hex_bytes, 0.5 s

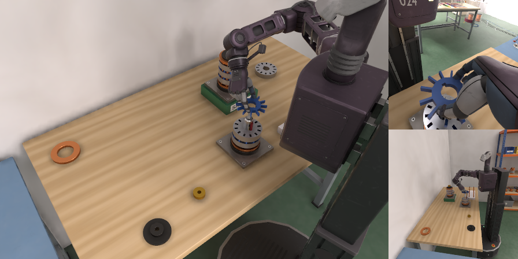R 181 680 775, 46 87 -20, -40 0 -92, 35, tips 13 8 105, 12 73 105, 5 38 53, -9 36 47, -18 35 43. Base. Camera 891, 0 72 69, 100 0 0

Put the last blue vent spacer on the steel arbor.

7237F997D7F17EA7F8C18800800800800800800800800800800800800800800800800800800
